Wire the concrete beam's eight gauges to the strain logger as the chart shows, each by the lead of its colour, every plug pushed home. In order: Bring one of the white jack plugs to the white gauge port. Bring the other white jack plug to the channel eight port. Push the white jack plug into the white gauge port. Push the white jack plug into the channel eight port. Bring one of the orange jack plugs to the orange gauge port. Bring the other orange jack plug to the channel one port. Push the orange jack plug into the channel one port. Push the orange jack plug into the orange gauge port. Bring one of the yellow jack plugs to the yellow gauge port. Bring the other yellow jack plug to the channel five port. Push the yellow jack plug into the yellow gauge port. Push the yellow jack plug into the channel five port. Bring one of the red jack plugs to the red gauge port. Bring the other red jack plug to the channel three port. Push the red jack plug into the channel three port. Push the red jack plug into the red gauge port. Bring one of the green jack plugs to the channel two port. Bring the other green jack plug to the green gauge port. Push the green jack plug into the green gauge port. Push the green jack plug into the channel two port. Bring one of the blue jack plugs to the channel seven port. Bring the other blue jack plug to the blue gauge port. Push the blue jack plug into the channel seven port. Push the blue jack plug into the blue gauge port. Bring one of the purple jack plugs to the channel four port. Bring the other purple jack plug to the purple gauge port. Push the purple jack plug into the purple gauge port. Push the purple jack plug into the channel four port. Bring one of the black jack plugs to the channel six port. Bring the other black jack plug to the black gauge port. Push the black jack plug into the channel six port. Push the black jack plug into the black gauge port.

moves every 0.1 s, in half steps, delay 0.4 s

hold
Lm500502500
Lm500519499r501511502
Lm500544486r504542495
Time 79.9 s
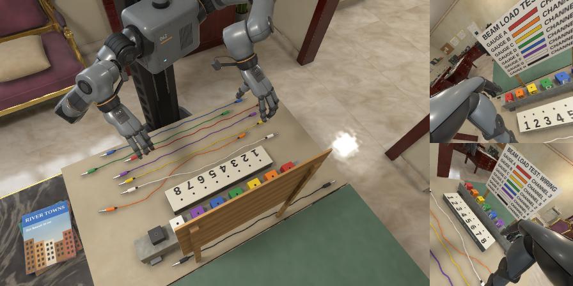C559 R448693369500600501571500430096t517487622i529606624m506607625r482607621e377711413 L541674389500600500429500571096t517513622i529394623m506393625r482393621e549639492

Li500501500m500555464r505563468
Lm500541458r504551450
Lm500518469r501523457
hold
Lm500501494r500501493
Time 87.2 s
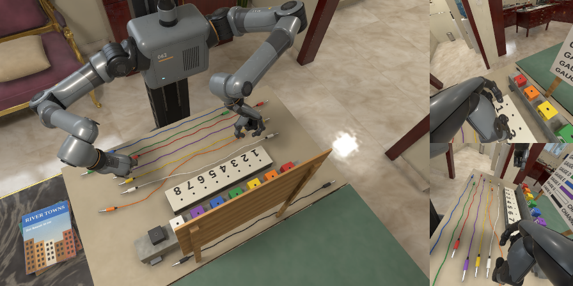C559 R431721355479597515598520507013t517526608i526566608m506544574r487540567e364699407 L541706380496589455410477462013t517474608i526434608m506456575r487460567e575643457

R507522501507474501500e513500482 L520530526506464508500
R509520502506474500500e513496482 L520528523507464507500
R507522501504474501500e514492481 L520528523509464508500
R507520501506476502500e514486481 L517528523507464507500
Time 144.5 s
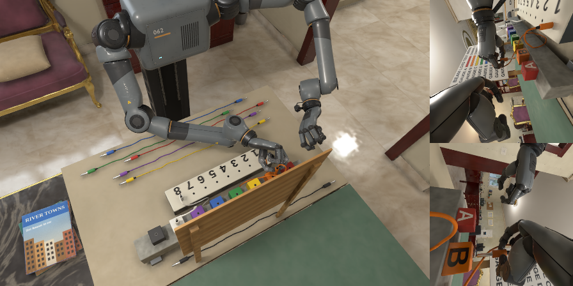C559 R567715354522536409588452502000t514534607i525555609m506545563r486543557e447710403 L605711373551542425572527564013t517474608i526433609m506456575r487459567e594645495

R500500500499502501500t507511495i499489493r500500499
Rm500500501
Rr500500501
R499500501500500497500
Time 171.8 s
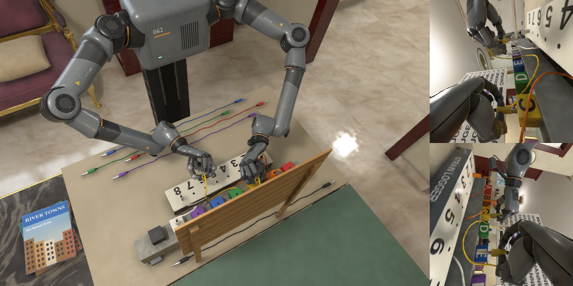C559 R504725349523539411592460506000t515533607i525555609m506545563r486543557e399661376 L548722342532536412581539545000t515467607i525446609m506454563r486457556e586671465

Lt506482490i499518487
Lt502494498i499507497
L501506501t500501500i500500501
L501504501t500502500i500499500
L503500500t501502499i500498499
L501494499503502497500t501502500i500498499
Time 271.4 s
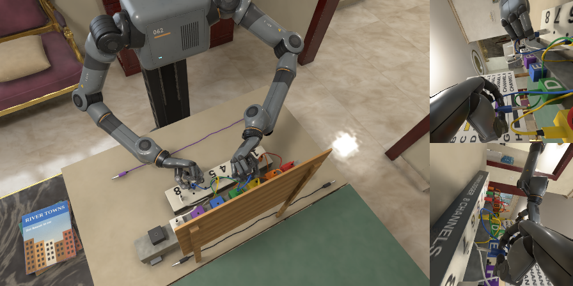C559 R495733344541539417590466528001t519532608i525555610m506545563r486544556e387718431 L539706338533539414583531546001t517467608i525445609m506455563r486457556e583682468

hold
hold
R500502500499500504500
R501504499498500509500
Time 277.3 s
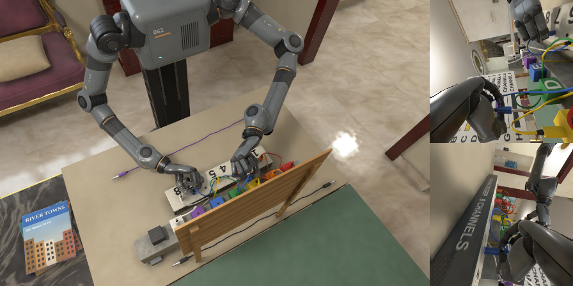C559 R496741343542541419590470531000t515537606i524552609m506545564r487542557e390720431 L539705338533539414583531546000t515467608i525445609m506455563r486457556e584681468

R497496503t503499499i500501496m500500506r500499505 L496446496
R493492507t502489502i501513500m500499510r500499505 L493442496e509436487
R491488513t501487502i501515500r500499506 L491442495
R486480519t500488502i501513501m500500505r500499505 L488444495
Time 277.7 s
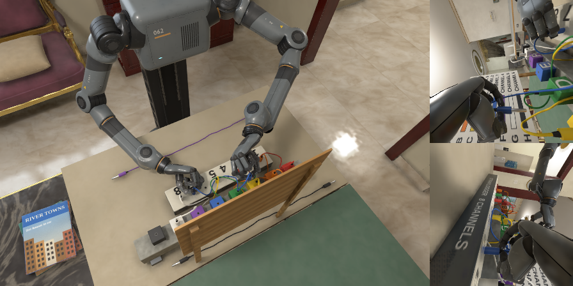C559 R496741342542542419590470531000t515539606i524552609m506545564r486542558e390720431 L539699337533539414583531546000t515467608i525445609m506455563r486457556e585676466

R478472518499502501500t500495500i500505500m500500502 L487446494
R472458505t500499500i500500501 L483448493
R467450486500504500500t500501500i500499500 L478450489
R467442462499506501500i500499500 L477450487
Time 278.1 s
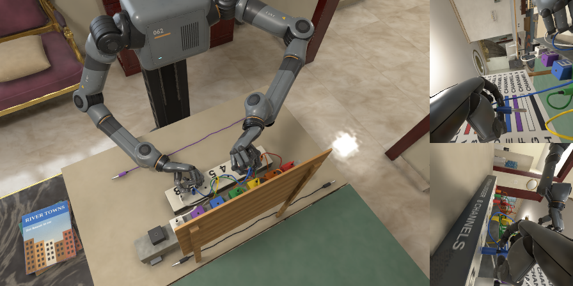C559 R494738345542542419590470531013t517526608i526567609m506544574r487540565e386717431 L537685336533539414583531546000t515467608i525445609m506455563r486457556e587661463

R467440441499508501500 L474452487
R470442428499508501500 L472454486
R472448419499506501500 L471456485
R474452415499506501500 L466460484e479456476
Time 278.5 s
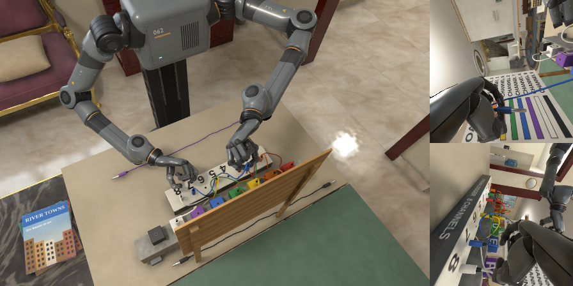C559 R488729343539542418591471529014t517525608i526567609m506544575r487540567e378711428 L533675334533539414583531546000t515467608i525445609m506455563r486457556e586653460

R476460415499508501500 L465464482
R478468422 L465468482
R482476433500504500500 L469476486
R487486451500504500500 L477484490
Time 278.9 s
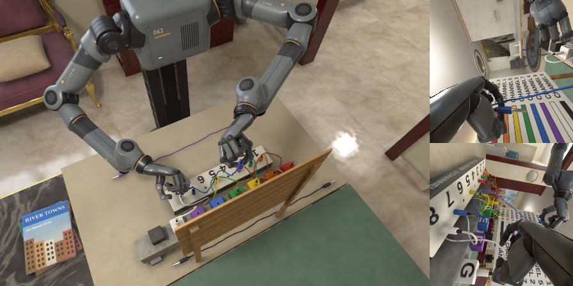C559 R480716325534542416593473524013t517526608i526567609m506544575r487540567e373698413 L526665331533539414583531546000t515467608i525445609m506455563r486457556e582641454

R492492469 L487488494
R496498486
L499498501
hold
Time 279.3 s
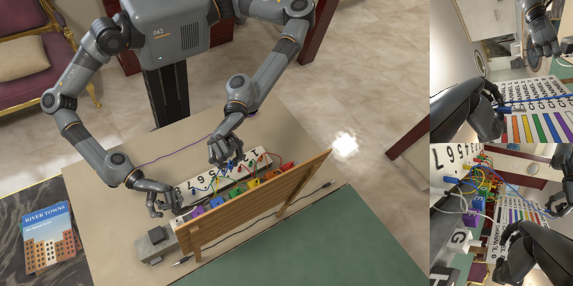C559 R476711310531542415594473521013t517526608i526567609m506544575r487540567e376695405 L519659327533539414583531546000t515467608i525445609m506455563r486457556e578636450

hold
L497492497
L495480493500498500500
L491466489500496500500
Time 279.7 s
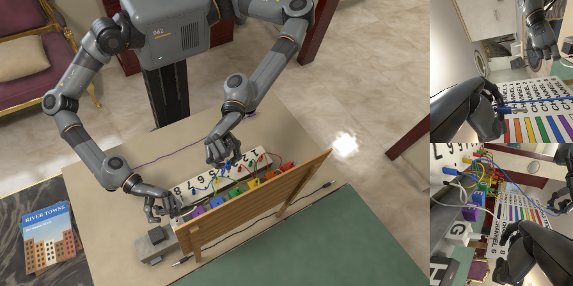C559 R476711308530542414594473520013t517526608i526567609m506544575r487540567e377695405 L518658327533539414583531546000t515467608i525445609m506455563r486457556e577636449

L484454485500496500500
L475448477500496500500
L471448469
L468466466500498500500e459468474
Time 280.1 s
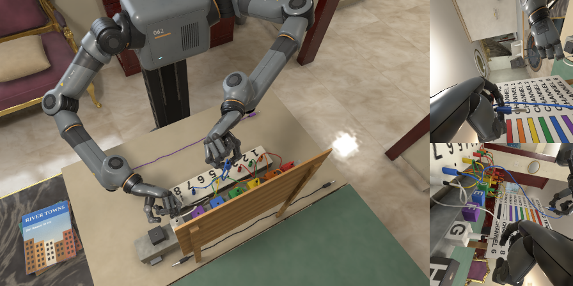C559 R476711308530542414594473520013t517526608i526567609m506544575r487540567e377695405 L518654325534539414583531547000t515467608i525445609m506455563r486457556e575632448

L470486468500498500500t503486493i499513491
L476516473t504483492i499515490
L482540481t503487494i499512492
L491560489t505488495
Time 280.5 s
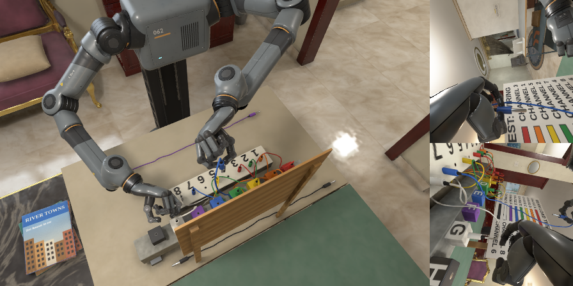C559 R476711308530542414594473520013t517526608i526567609m506544575r487540567e377695405 L511645319536539415581531549000t515467608i525445609m506455563r486457556e567624443

L498572496t505489495i499511493
L501576499
L503574500e507554493
L501568501
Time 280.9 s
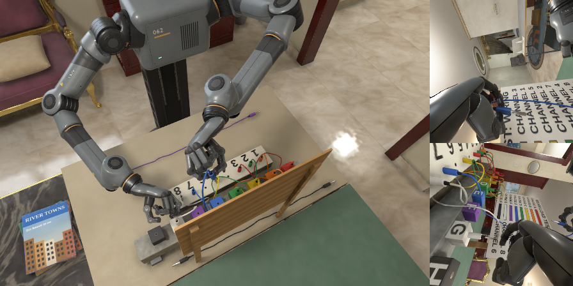C559 R476711308530542414594473520013t517526608i526567609m506544575r487540567e377695405 L507652315536539415581531549000t513466607i525445609m506455563r486457556e563630438

L500556503
L501540501
L501526501
L501514501
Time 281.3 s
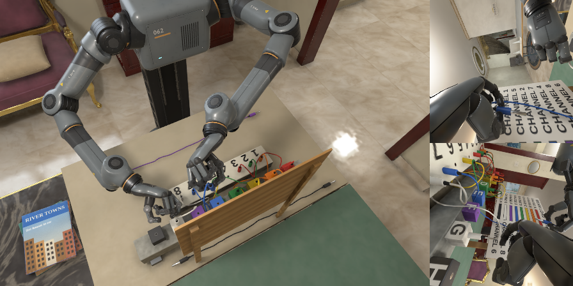C559 R476711308530542414594473520013t517526608i526567609m506544575r487540567e377695405 L508667314536539415581531549000t513466607i525445609m506455563r486457556e565640436

hold
hold
hold
L502506504
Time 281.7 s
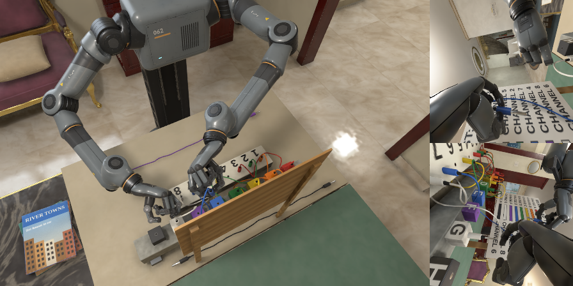C559 R476711308530542414594473520013t517526608i526567609m506544575r487540567e377695405 L508675314536539415581531549000t513466607i525445609m506455563r486457556e565647436

L505516510500498500500
L509530514500494500500
L512542516500492500500e504516504
Re501500499 L514556520500492500500
L513562522500492500500
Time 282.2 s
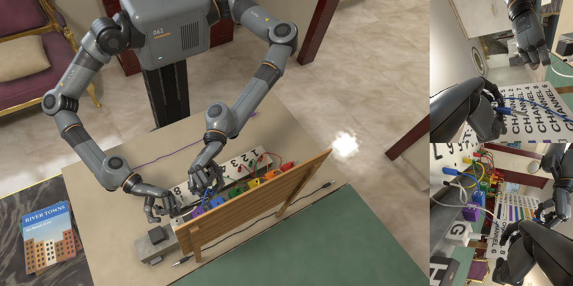C559 R476711308530542414594473520013t517526608i526567609m506544575r487540567e377695405 L508677315537539416581531550000t513466607i525445609m506455563r486457556e566649436

L513566522500490500500
L514568520500490500500
L512570519500490500500e499540504
L509568516500490500500e496536504
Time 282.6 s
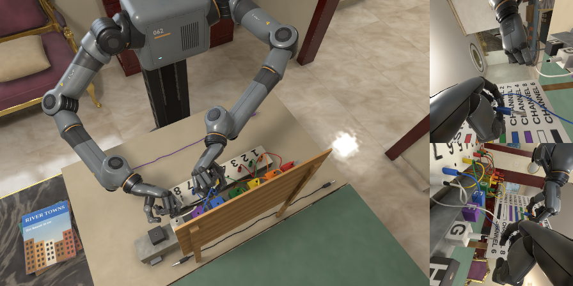C559 R476711308530542414594473520013t517526608i526567609m506544575r487540567e377695405 L511688320542539418578531554000t513466607i525445609m506455563r486457556e568654437

L506560514500492500500e495534503
L506552511e493530499
L505538507500498500500t506489495
L503524503500498500500
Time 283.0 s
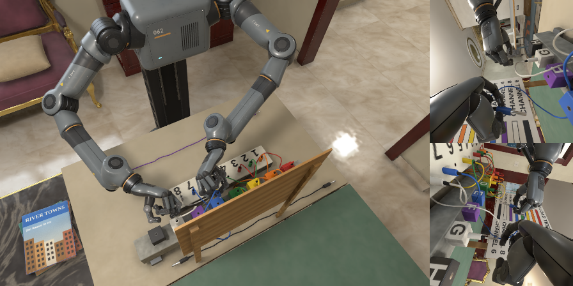C559 R476711308530542414594473520013t517526608i526567609m506544575r487540567e377695405 L514703324548539421573532560000t513466607i525445609m506455563r486457556e568663438

L501512501
hold
hold
hold
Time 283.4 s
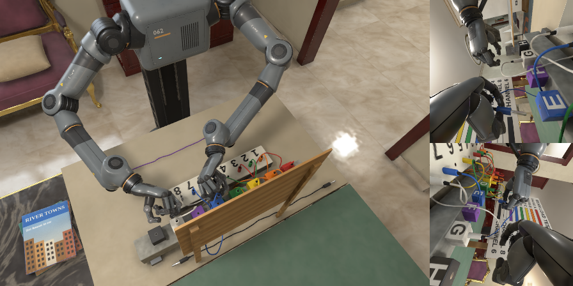C559 R476711308530542414594473520013t517526608i526567609m506544575r487540567e377695405 L515712325550539422572532562000t513466607i525445609m506455563r486457556e567669439

hold
hold
L500502500497500503500
L500504500495500506500
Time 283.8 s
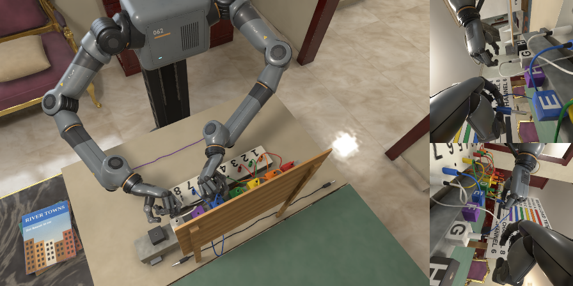C559 R476711308530542414594473520013t517526608i526567609m506544575r487540567e377695405 L515712325550539423572531562000t513466607i525445609m506455563r486457556e566669439

L500506503494500510500
L500508503491500513500
L501508501490500515500
L500508500490500515500
L500508500492500512500
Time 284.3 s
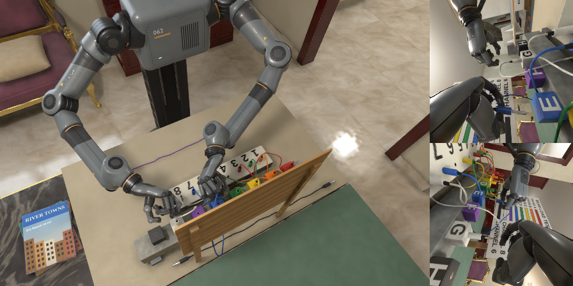C559 R476711308530542414594473520013t517526608i526567609m506544575r487540567e377695405 L515713325548539421570537561000t513466607i525445609m506455563r486457556e567671440

L499504501495500509500
L500502503496500504500
hold
L500500500
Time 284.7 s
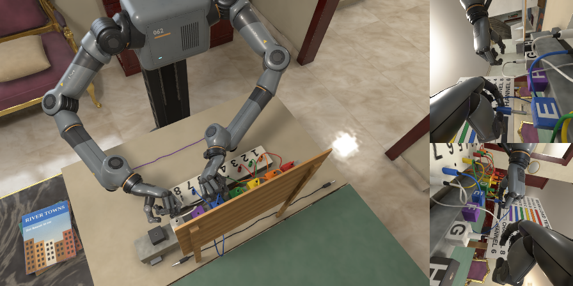C559 R476711308530542414594473520013t517526608i526567609m506544575r487540567e377695405 L515715325545538419566547558000t513466607i525445609m506455563r486457556e566676441

hold
hold
hold
hold
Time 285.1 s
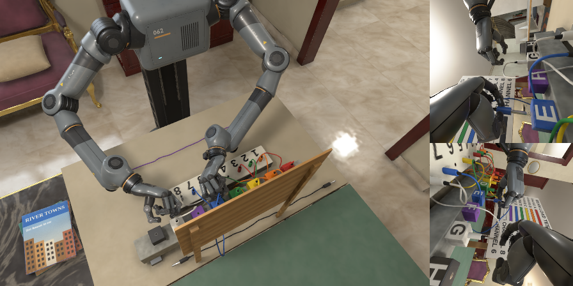C559 R476711308530542414594473520013t517526608i526567609m506544575r487540567e377695405 L515715326543538418565550557000t513466607i525445609m506455563r486457556e566678442

hold
hold
hold
hold
hold
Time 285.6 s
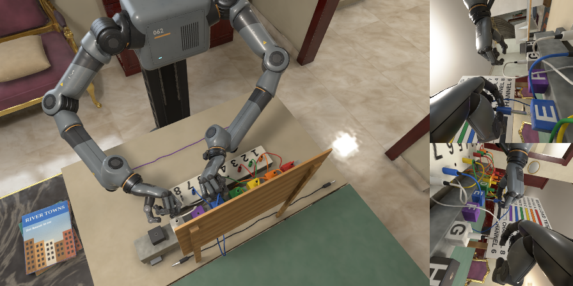C559 R476711308530542414594473520013t517526608i526567609m506544575r487540567e377695405 L515715325543538418565550557000t513466607i525445609m506455563r486457556e566678442

L500502500
L500506500
L500510500503500500500
L501514501
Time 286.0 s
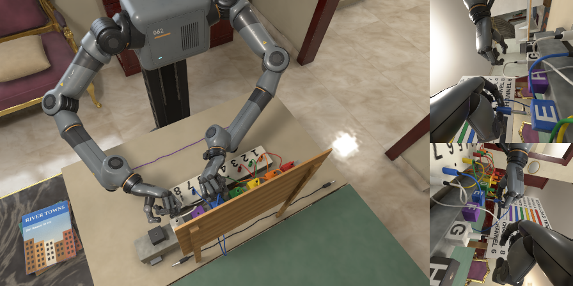C559 R476711308530542414594473520013t517526608i526567609m506544575r487540567e377695405 L515715325543538418565550557000t513466607i525445609m506455563r486457556e566678442

L501516501500500500500
L500518500e494504498
L500518500e493502496
L500516500
